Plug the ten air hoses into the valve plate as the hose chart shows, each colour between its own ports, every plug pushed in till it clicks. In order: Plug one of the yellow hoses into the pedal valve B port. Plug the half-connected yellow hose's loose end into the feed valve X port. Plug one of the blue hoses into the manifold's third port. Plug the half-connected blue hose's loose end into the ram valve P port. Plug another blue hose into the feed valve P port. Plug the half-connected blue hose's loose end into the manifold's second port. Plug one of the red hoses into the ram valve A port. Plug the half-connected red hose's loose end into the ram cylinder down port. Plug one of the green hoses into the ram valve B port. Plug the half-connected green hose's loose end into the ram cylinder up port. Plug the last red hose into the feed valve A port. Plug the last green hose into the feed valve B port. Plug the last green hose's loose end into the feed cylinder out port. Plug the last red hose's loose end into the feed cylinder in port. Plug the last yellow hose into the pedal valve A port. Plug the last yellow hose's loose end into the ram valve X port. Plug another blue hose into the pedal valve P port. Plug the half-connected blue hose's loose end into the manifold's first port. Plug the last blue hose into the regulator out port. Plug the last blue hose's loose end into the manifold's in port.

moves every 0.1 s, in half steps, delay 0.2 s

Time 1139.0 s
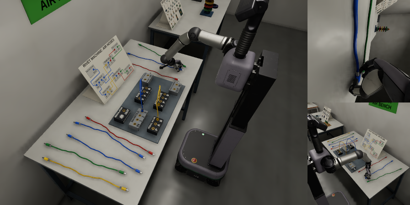C549 R567777582563573473539500592007t514525590i515552592m506537562r492534555e577685564

Rt500503500i500499500
Rt501509496i502491495m500500499r500500499
Rt502519489i504482487m500500497r500500497
Rt504525482i506477480
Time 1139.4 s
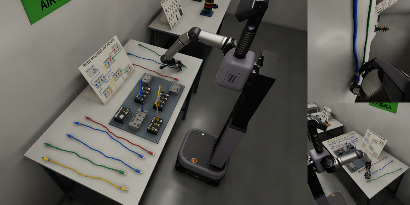C549 R567777582563573473540500592004t514526590i515550592m506537562r492534555e577685564

Rt504523485i505479483m500500497r500500498
Rt502520489i504481487m500500497r500500498
Rt501515492i503484490r500500498
Rt500510495i503487493m500500497r500500498
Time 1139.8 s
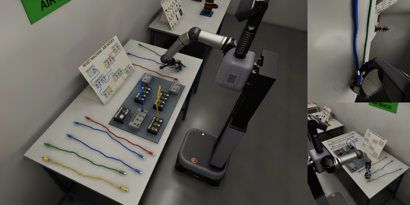C549 R567777582563573473539500592001t516529589i515548591m506537557r492534552e577685564

Rr500500498e493500492
Rm500500498r500500498e485492470
Rm500500498r500500498e474492450
Re471494439
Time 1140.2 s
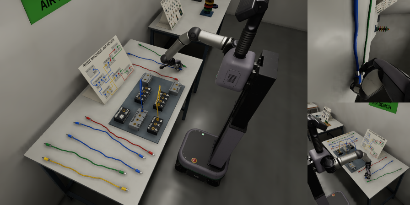C549 R567777582563573473540500592002t515528590i515548591m506537555r492534550e576684562

Re471498435
R501498498t501512494m500501499r500501499e473506436
Re475510435
R501488498
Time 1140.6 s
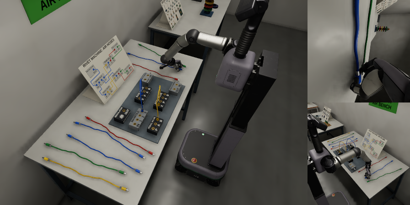C549 R567777582563573473540500592002t515528590i515548591m506537553r492534548e571684552

R499468497
R499446497493500505500r499501499
R500434496481500512500
R501432494465500521500t501514493i503485490
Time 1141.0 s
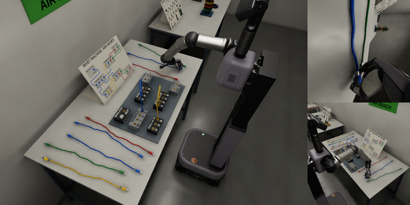C549 R567772582562573471540502592002t515528590i515548591m506538553r491536547e570681546

R501442491452498527500t501517491i504483488e537410544
R499452486441498530500t502520489i505481486e545422558
R498460483438500531500t502522486i505479483e552438570
R496464479436502530500t503524484i506478481e559452581
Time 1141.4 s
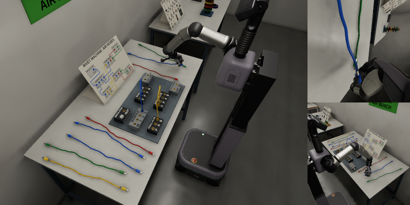C549 R567763580552571452536533587002t515528590i515548592m506538553r491536547e575666552

R495466476438502531500t502520487i505480484r500501500e564466586
R493468468438504531500t501516491i504483488m500501498r500501499
R491468460441508530500t500512494i503487491
R487468446444514528500t500511495i503487492m500500499
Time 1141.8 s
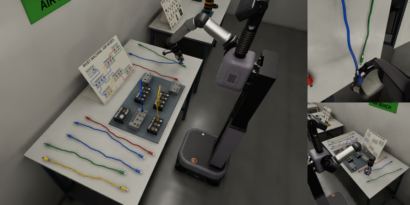C549 R566758576541559431529563572002t516529590i515548592m506538552r491537546e585659565

R483470430450520526500m500500501
R476474414461524524500r500500501
R473480396471528518500t500513493i503486491m500500501
R468486384481532512500
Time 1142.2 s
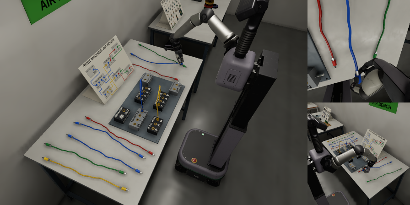C549 R562752565525541412523585547003t515528590i515548592m506538552r491537546e594657574

R465490378489534507500t501516492i504484489
R462492374494534506500t501518489i504482486
R462492374497532505500t502521487i505480484
R461492376497534505500t502523485i505478481e490486478
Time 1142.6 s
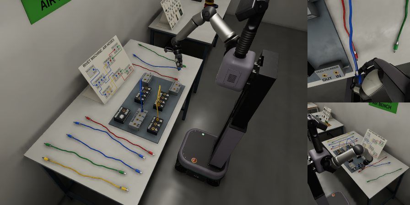C549 R555750543504534406526591534002t515528590i515548592m506538552r491537547e594654572

R460490382495536509500t503525483i506477479e492492486
R464490396485534517500t503524483e506506510
R472490417476530530500e524530546
R482494436479524541500
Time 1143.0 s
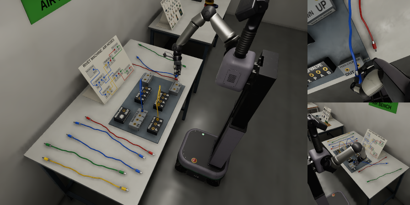C549 R548749526486531406527593527002t515529589i515548592m506538552r491537547e593652569

R486498453493518552500
R487502462513512556500
R485504466530506559500
R486504469540502558500
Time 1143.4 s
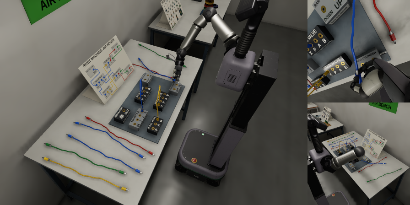C549 R545748517469519407504598518001t516529589i515548592m506538552r491537547e598659579

R485502470544500556500
R485502470548500553500
R485502470549500551500t502521486i506477480
R483502469551500551500t501519488i505479482
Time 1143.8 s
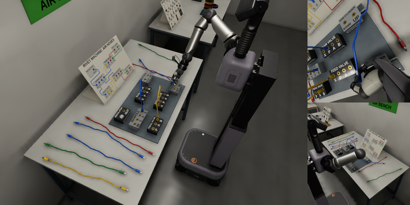C549 R542749512461529413474587541001t516530589i515548591m506538552r491537547e597662579

R482502467552498549500
R481502466553498547500t501522486i506477480
R480504463553498545500t501523484i506476478
R479504460554500543500t502523485e425510390
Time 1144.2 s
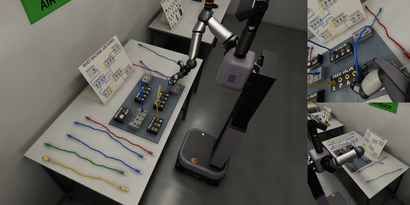C549 R539750507452542423452561563001t516529589i515548591m506538552r491537547e587662570

R476504458555500541500
R476506454552502537500
R474506453548504533500
R476506454540506526500
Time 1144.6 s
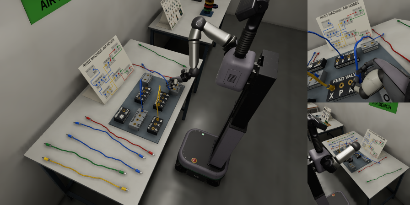C549 R535752501441551437441526576001t516530589i515548591m506538552r491537547e575664552

R478504457532506521500t501519488i505478482e474542437
R483504465521506515500t500515492i504481486m500500499r500500499e483542469
Rt499511495i503485489
R496500491505502503500t499509496i503487491
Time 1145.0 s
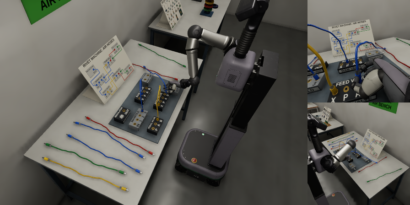C549 R531753494433554449441502581001t516529589i516548592m506538552r491537547e570671539

Rt500512495i503486490
Rt500511495i503487491m500500501
Rr500500501
hold
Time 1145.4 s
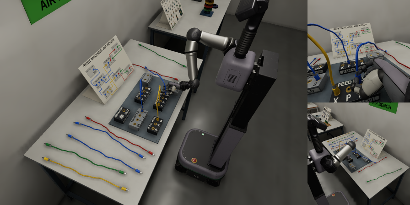C549 R530753493432554451442500581003t515528590i515548591m506538551r491537546e570672539

hold
R501500503
hold
R501500503t500513494i503486490
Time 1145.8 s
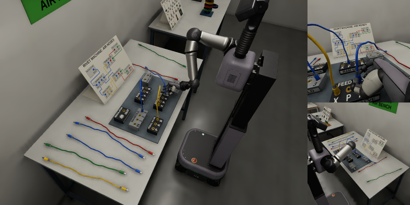C549 R530753494432554451442500581003t514528590i515548591m506538552r491537547e570672539

Rt500511495i503487491
R500500500
hold
hold
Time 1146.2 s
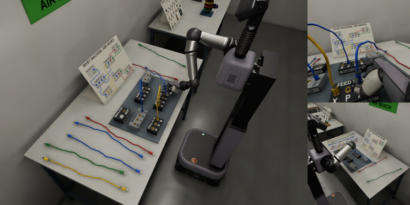C549 R530753494432554451442500581003t514528590i515548591m506538552r491537547e570672539

hold
hold
hold
hold
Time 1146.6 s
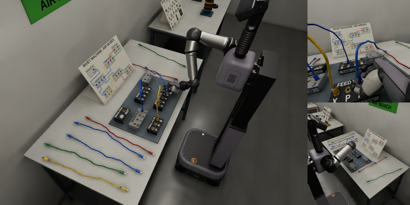C549 R530753494432554451442500581003t514528590i515548591m506538552r491537547e570672539

hold
hold
hold
hold
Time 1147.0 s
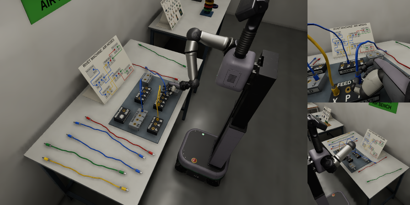C549 R530753494432554451442500581003t514528590i515548591m506538552r491537547e570672539

hold
hold
hold
hold
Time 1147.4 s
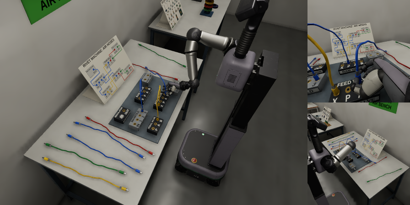C549 R530753494432554451442500581003t514528590i515548591m506538552r491537547e570672539

hold
hold
hold
hold
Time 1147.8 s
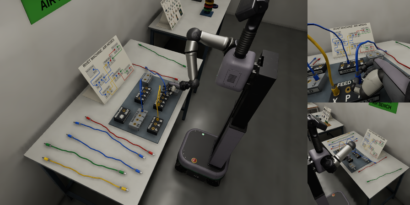C549 R530753494432554451442500581003t514528590i515548591m506538552r491537547e570672539

hold
hold
hold
hold
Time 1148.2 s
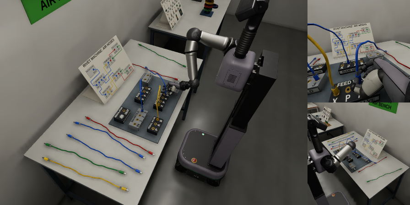C549 R530753494432554451442500581003t514528590i515548591m506538552r491537547e570672539

hold
hold
hold
R492506491502500501500e497516505
